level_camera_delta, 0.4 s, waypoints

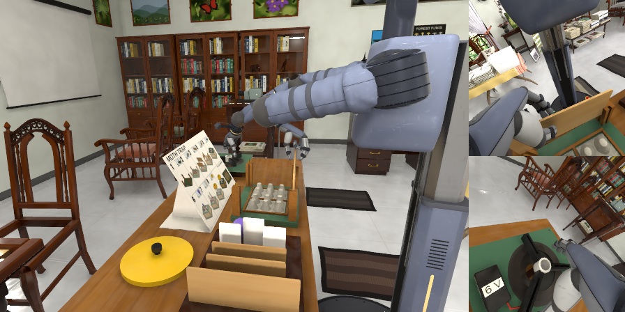R -32 419 1389, 0 100 -1, -32 1 95, 96, tips 15 -32 111, 21 125 111, 4 125 113, -12 126 109, -30 121 88. L 227 321 998, -5 95 -30, -96 4 28, 19, tips 16 -29 124, 24 -64 125, 7 -63 125, -10 -41 60, -22 -39 55. Base. Camera 501, -1 30 95, 100 2 0

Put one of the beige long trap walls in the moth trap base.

R500501500t500500499i500500500m500501501r500500500l501500500 L495506496506497498501t500500500i500500500m500500500r500501511l501500504 B500500500
